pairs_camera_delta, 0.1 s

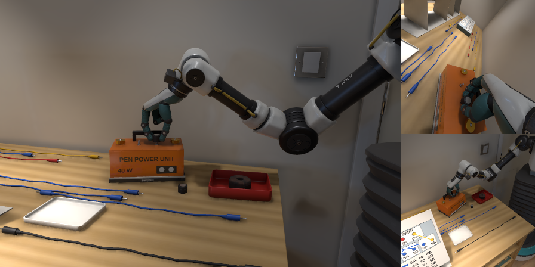R -120 8 827, -2 97 23, -92 -11 37, 17, tips 15 31 124, 24 62 125, 7 63 125, -10 43 56, -22 42 51. Base. Camera 1138, 3 -97 -23

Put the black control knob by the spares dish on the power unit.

position x=+0 y=+5 z=+1 grip=-15 thumb thumb_x=+1 thumb_y=+11 thumb_z=-3 index index_x=-1 index_y=-6 index_z=-2 middle middle_x=+0 middle_y=-5 middle_z=-2 ring ring_x=+0 ring_y=+0 ring_z=+0 little little_x=+0 little_y=+0 little_z=+0 | base forward=+0 left=+0 turn_left=+0.0
